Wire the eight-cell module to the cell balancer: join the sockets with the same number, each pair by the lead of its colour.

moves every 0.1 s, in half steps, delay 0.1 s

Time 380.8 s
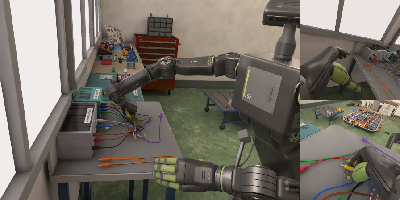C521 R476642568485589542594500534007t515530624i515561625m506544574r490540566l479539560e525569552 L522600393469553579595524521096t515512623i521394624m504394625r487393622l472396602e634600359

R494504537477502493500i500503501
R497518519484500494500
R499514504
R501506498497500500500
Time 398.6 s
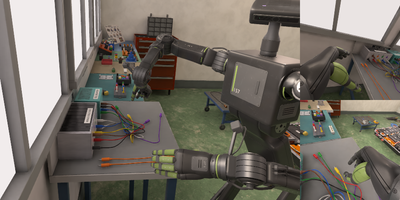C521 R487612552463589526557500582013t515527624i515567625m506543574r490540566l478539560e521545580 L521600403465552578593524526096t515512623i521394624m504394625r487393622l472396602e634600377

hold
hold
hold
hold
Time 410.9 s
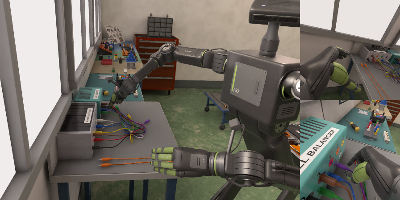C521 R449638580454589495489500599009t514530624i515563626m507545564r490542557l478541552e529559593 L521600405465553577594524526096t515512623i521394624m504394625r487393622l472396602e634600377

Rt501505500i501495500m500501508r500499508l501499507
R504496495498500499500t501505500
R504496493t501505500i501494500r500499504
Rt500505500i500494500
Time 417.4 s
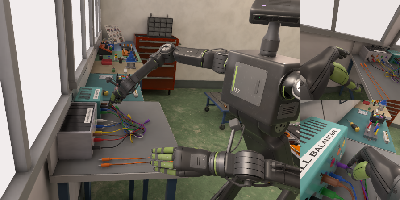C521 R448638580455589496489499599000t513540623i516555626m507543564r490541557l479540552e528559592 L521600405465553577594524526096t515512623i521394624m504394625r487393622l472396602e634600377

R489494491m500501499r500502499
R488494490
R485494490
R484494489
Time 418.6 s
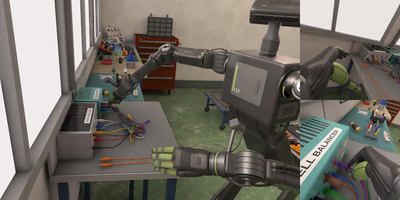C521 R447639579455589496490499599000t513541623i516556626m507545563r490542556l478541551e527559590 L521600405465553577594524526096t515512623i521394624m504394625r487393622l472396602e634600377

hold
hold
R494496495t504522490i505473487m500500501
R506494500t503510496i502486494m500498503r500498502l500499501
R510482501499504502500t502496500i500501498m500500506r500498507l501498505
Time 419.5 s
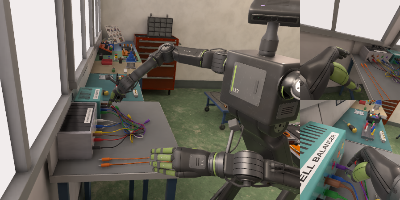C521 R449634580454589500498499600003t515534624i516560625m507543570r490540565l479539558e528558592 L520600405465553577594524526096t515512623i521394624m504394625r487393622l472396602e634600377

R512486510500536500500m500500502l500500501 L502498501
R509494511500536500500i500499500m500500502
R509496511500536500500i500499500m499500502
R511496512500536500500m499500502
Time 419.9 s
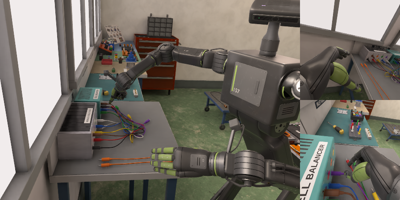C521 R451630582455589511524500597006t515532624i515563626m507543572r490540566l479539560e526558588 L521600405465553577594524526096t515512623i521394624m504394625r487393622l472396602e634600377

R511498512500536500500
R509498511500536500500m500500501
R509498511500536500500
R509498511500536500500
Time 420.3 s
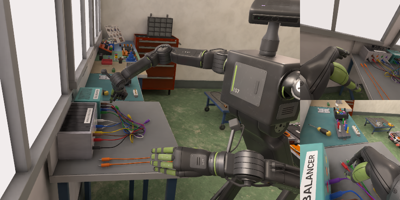C521 R453630585460589523549500587006t515532624i515562626m506543574r490540566l479539560e522559583 L521600405465553577594524526096t515512623i521394624m504394625r487393622l472396602e634600377

R508500512500534500500
R508506512500532500500
R505516512500528500500
R502526510500520500500
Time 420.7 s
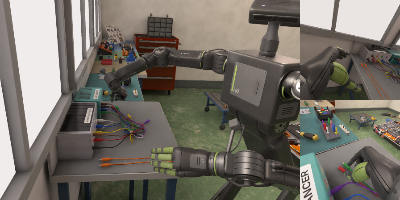C521 R455631588467589532570500571006t515532624i515562626m506543574r490540566l479539560e519562576 L521600405465553577594524526096t515512623i521394624m504394625r487393622l472396602e634600377

R500528506500510500500
R500518503
hold
hold
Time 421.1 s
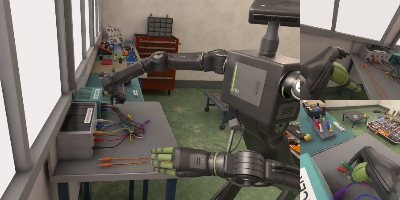C521 R455637590471589535577500564006t515532624i515562626m506543574r490540566l479539560e517567571 L521600405465553577594524526096t515512623i521394624m504394625r487393622l472396602e634600377

hold
R491508511502496501500
R483520520502494501500
R486530517500494500500
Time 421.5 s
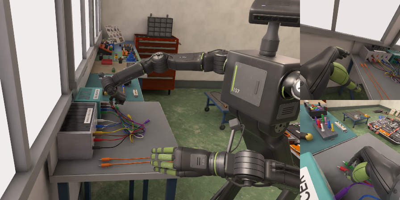C521 R453638591470589535575500566006t515532624i515562626m506543574r490540566l479539560e517568570 L521600405465553577594524526096t515512623i521394624m504394625r487393622l472396602e634600377

R495530506
R502518501
R503504500
hold
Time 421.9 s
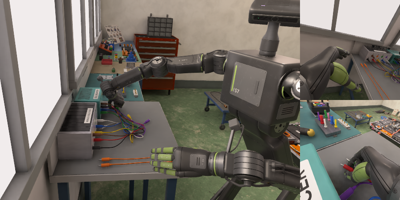C521 R451644593469589534574500567006t515532624i515562626m506543574r490540566l479539560e516572566 L521600405465553577594524526096t515512623i521394624m504394625r487393622l472396602e634600377

hold
hold
hold
R504502501500502500500t500504501i500499500
R506508502
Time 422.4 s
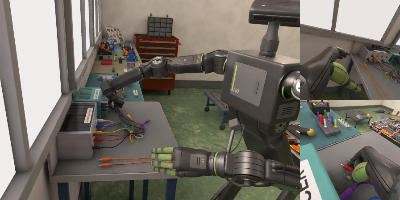C521 R451644593469589534574500567006t515532624i515562626m506543574r490540566l479539560e516573566 L521600405465553577594524526096t515512623i521394624m504394625r487393622l472396602e634600377

R506506502t500504500
Rt499506500
Rt498507500
Rt498507499
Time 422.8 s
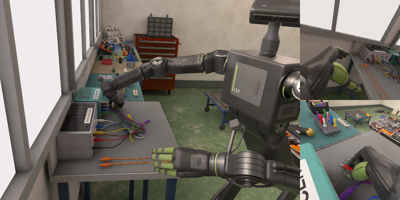C521 R452644593469589534575500567003t517534625i515561626m506543574r490540566l479539560e516573565 L521600405465553577594524526096t515512623i521394624m504394625r487393622l472396602e634600377

R505504507t499506498i501496499
R505504507t499512495i502488496m500500498r500500498l500500498
R505502507t500519493i503482494m500500497r500500497
R506498505t501522491i503482493m500500497r500500497l501500497
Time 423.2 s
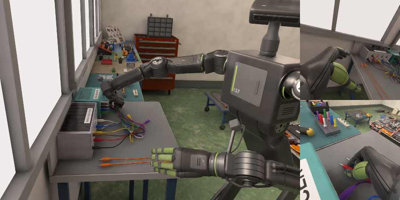C521 R452644593469589534574501567001t517536625i516560625m506543574r490540565l479539559e516573566 L521600405465553577594524526096t515512623i521394624m504394625r487393622l472396602e634600377

R507484504501498498500m500500497r500500497l501501497
R507464501500492500500t501521492m500500497r500500497
R507440492500480500500t501514495i501488496m500500497r500500497l501500498
R507426485500470500500t501512496i501489496m500500497r500500497l500500498
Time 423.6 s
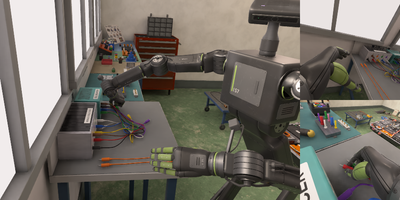C521 R452641593469589533573500569000t516538624i516559625m506544570r490540561l479540556e517570570 L520600405465553577594524526096t515512623i521394624m504394625r487393622l472396602e634600377

R506438481500466500500t501510497i501491497m500500497l500500498e520450551
R503458481500466500500t502512496i502489496m500500497r500501497l500500498e514462536
R500474479500464500500t502510497i502490497m500500497l500501498
R500482476500464500500t502509497i501491497m500500497
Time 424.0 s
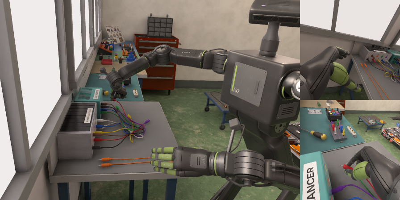C521 R453629589462589525554500584000t515537625i516560625m506544566r490540558l479540553e521559582 L521600405465553577594524526096t515512623i521394624m504394625r487393622l472396602e634600377

R500484476500464500500m500501498r499501499l500501499
R498484477500464500500l500501499
R500484479500464500500t501510497i501492498r500502499
R500484479500464500500
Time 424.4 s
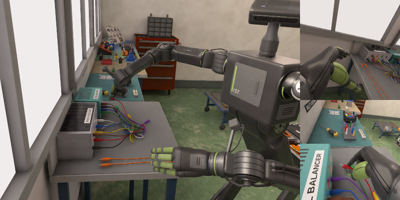C521 R452626584456589514530500596000t516537625i516560625m506545563r490541557l478541552e525556588 L521600405465553577594524526096t515512623i521394624m504394625r487393622l472396602e634600377

R498484477500464500500
R498484477500464500500
R497490479500466500500
R494498479500468500500
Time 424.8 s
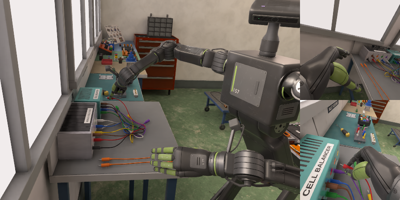C521 R451623578455589502503500600000t516538624i515561626m506545563r490543556l478542551e530554594 L521600405465553577594524526096t515512623i521394624m504394625r487393622l472396602e634600377

R492512485499478502500
R491522495499490502500t501508498i501490497
R494516500500496500500
hold
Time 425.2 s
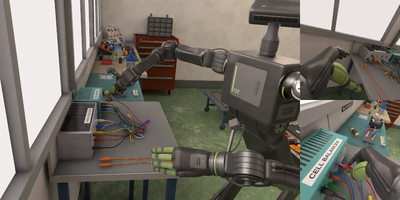C521 R449625575455589494486500599000t516538625i515561626m506545563r490543556l478542551e531555595 L521600405465553577594524526096t515512623i521394624m504394625r487393622l472396602e634600377

hold
hold
R497496497500494500500
R491498495500490500500
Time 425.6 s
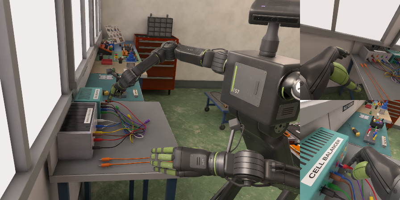C521 R448626575455589493485500599000t516537625i515560626m506545563r490543556l478542551e531555595 L521600405465553577594524526096t515512623i521394624m504394625r487393622l472396602e634600377

R490498497
R490498497500498500500
R494496498
hold
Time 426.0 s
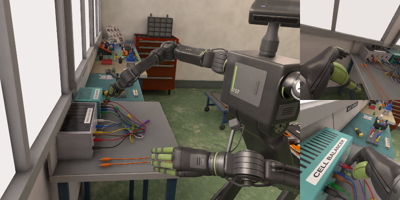C521 R446626574456589492481500598000t516537625i515560626m506545563r490543556l478542551e530556594 L521600405465553577594524526096t515512623i521394624m504394625r487393622l472396602e634600377

hold
R500496500t502511496i502489496
R499496502
R497496500
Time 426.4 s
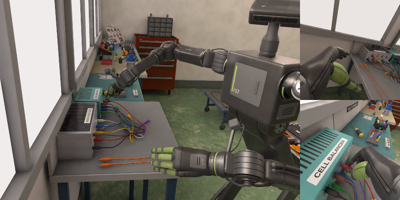C521 R446626574455589492481500598000t516537625i516560625m506545563r490543556l478542551e530556594 L521600405465553577594524526096t515512623i521394624m504394625r487393622l472396602e634600377

R497496497
R495498496t502514496i502487496
R494498498t502516495i502485495
R494498498t503518494i503483494
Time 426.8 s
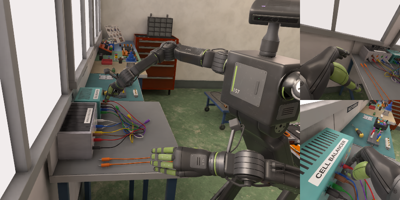C521 R445626574455589492481500598000t516538625i516560625m506545563r490543556l478542551e529556593 L521600405465553577594524526096t515512623i521394624m504394625r487393622l472396602e634600377

R495498496t504520492i504480492
Rt504522491i504478491
R497496497i503477490
Ri503477490
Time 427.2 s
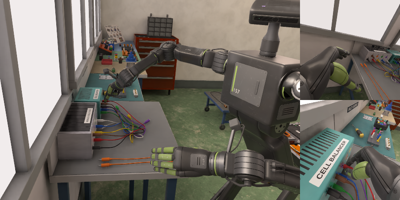C521 R444626574456589492481500598000t516539625i517560626m506545563r490543556l478542551e529556593 L521600405465553577594524526096t515512623i521394624m504394625r487393622l472396602e634600377

Ri500476489
Rt500512495i494490496
Rt501506498i496494498m500500501r499500501l500500501
Rt501500500i497499500m500500502r500499502l501499502
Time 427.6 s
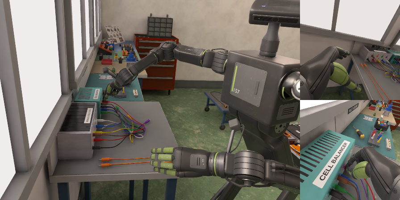C521 R443624574454589492481499598000t514546622i519554624m506545563r490543556l478542551e529555592 L521600405465553577594524526096t515512623i521394624m504394625r487393622l472396602e634600377

R508510499t502499500i499499499m500499503
R511508499t502494501i499502500m500500502r500498503l500500502
R516508500498502499500t502489502i499505501m500498505r500499506l501499505
R524508502498506499500t500487502i498505501m500499507r500499505l500499504
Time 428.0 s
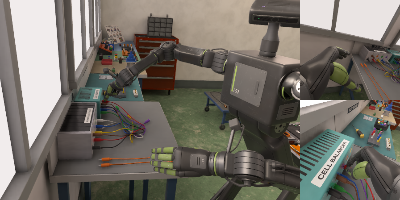C521 R444625574455589492481500598000t515542623i517557625m506544566r490541559l478541554e529555593 L521600405465553577594524526096t515512623i521394624m504394625r487393622l472396602e634600377

R532508506500508500500i498505501m500500506l500500503
R533508507500510500500m500501504r500500502l500500502
R526504506500508500500t500499500r500500502
Ri500499500r500500502
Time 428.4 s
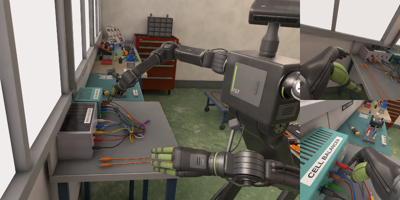C521 R449627575454589494487500599007t515531624i515563626m506544573r490540564l479540558e531556595 L521600405465553577594524526096t515512623i521394624m504394625r487393622l472396602e634600377

R504500501500502500500m500500501l500499501
Rr500500501
R503498500
R500496500t500505500i501493500
R494498500
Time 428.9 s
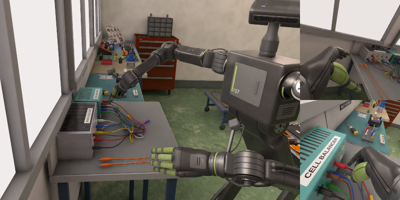C521 R450628576454589495489500599006t515531624i515562626m507544574r490540566l478539559e531556595 L521600405465553577594524526096t515512623i521394624m504394625r487393622l472396602e634600377

R494500500500502500500t500505500i501493500
Rt500505500i501493499
R501498498500500500500t500504499i501494498
Rt502513495i503485494m500500497r500500498l501500498
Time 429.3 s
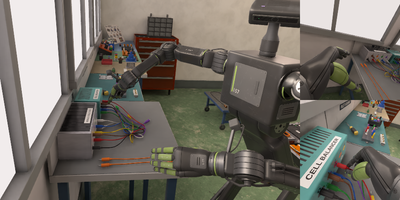C521 R449628576454589495490500599000t515536625i516555626m507544574r490540566l478539559e530556594 L521600405465553577594524526096t515512623i521394624m504394625r487393622l472396602e634600377

Rt503522490i504478489r500500497
Rt503526489i505473487m500500497l501500497
R498494499i504473487m500500497r500500497
R495492496t503525489i505473487m500500497r500500497l501500497
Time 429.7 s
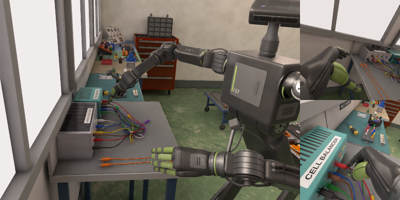C521 R449628576455589495490500599000t515538624i517553625m507544571r490540563l479539557e530556594 L521600405465553577594524526096t515512623i521394624m504394625r487393622l472396602e634600377

R495492493t504527488i506471485m500500497r500500497
R492492491t504527488m500500497r500500497l500500498
R491494489m500500497r500500497l500500498
Rm500500497
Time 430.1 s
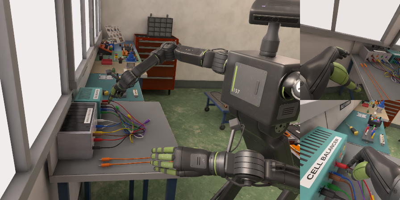C521 R449627575455589495490500599000t514539624i516553626m507544568r491540560l479539554e529556593 L521600406465553577594524526096t515512623i521394624m504394625r487393622l472396602e634600377

hold
R494494495m500501497r499501499l500501499
hold
hold
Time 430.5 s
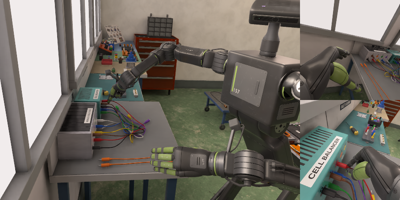C521 R448628575455589496490500600000t514541623i516553626m507544564r490540558l479539553e529556593 L521600406465553577594524526096t515512623i521394624m504394625r487393622l472396602e634600377

R492490493r500501499l500501499
R491488492
R489488491
R487488491r500501499l500501499e494492492
R484488489e492488488
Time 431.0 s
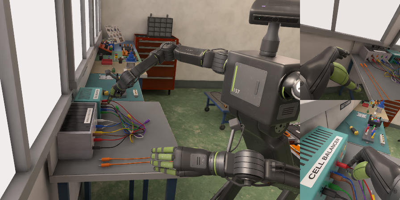C521 R448628575456589496490500600000t514541623i516553626m507545563r490541557l478541551e529556592 L521600406465553577594524526096t515512623i521394624m504394625r487393622l472396602e634600377

R482488487e491496489
Re495502493
hold
hold
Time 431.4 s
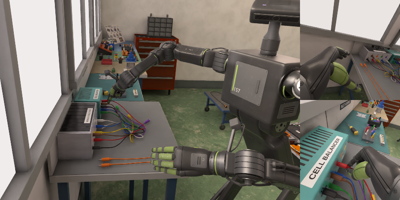C521 R448628575456590496491500600000t513541623i516553626m507545563r490542556l478542551e528556591 L521600406465553577594524526096t515512623i521394624m504394625r487393622l472396602e634600377

hold
R484490489
R482492490
R482492490
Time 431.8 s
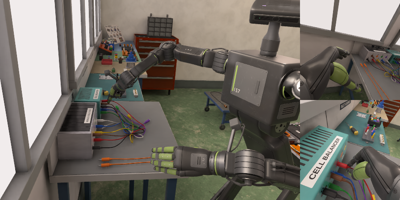C521 R448628575456590496491500600000t513542623i516553626m507545563r490542556l478542551e528556591 L521600406465553577594524526096t515512623i521394624m504394625r487393622l472396602e634600377

R484494491
R485492490
hold
hold
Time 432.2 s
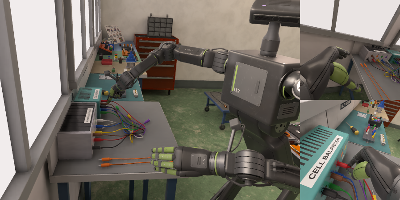C521 R447629575456589496490500600000t513543623i517552625m507545563r490542556l478542551e528556591 L521600406465553577594524526096t515512623i521394624m504394625r487393622l472396602e634600377

hold
hold
hold
hold
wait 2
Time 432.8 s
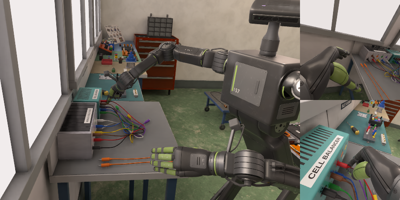C521 R447629574455589496490500600000t513543623i517551625m507545563r490542556l478542551e527556591 L521600405465553577594524526096t515512623i521394624m504394625r487393622l472396602e634600377

R500488494t505521490i505475487r500501500l500500501
R508488497t504511495i503487493m500499503r500500503
R510486501t502496500i500503499m500499509r500498508l501498505
R507486504t501489502i498511501m500500508r500499506l501498507
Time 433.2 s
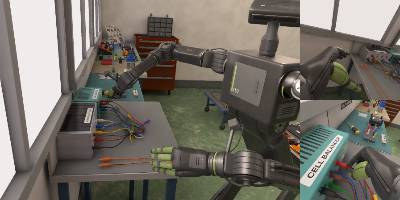C521 R447629574455589495490500599000t515542623i519551625m507544564r490542558l478542552e528556592 L520600405465553577594524526096t515512623i521394624m504394625r487393622l472396602e634600377

R505486504t500489502i496512501m500500506r500499503l501498506
Rt500491501i497511500m500500504r500500502l500499504
Rt500496500i499504500m500500502l500500502
Rt499500500i499500500m500500502r500500502
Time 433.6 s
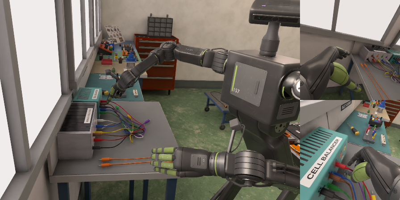C521 R448627575454589495489500599008t515530624i515564625m507544573r490540563l479539559e529556593 L521600405465553577594524526096t515512623i521394624m504394625r487393622l472396602e634600377

R502500501t500502500i500498500r500500502
hold
R504498501i500499500
R504498501
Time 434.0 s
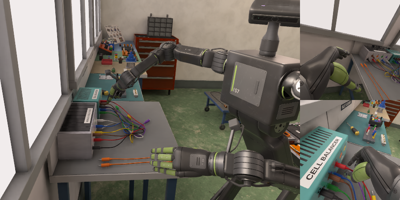C521 R448628575454589495489500599007t515531624i515562625m507544574r490540566l479539559e529556593 L521600405465553577594524526096t515512623i521394624m504394625r487393622l472396602e634600377

hold
hold
R500494497500502500500t500505500i500495500
R497492495
Rt500505500i501495500
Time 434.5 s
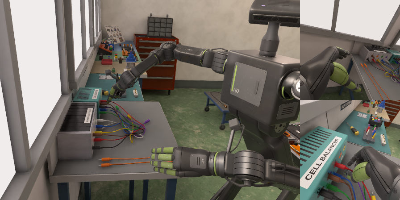C521 R448628575455589495490500599005t515533624i515561626m507544574r490540566l479539559e529556593 L521600405465553577594524526096t515512623i521394624m504394625r487393622l472396602e634600377

Rt500505500i501494500
Rt501500500
Rt500499500i500495500
Rt501510497i501491497m500500499r500500499l500500499
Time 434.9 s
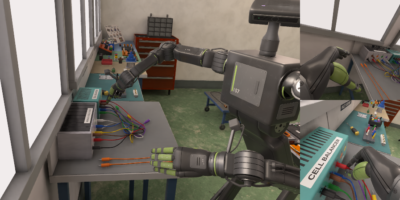C521 R447627575454589495490500600000t515536625i516556626m507544574r490540566l479539559e529556592 L521600405465553577594524526096t515512623i521394624m504394625r487393622l472396602e634600377

Rt502521492i503483492m500500497r500500497l500500497
R500498497t503529488i505474487
R495498496t503528488i505474487m500500497r500500497l501501497
R492496493t504528487i506473486m500500497r500500497l501501498
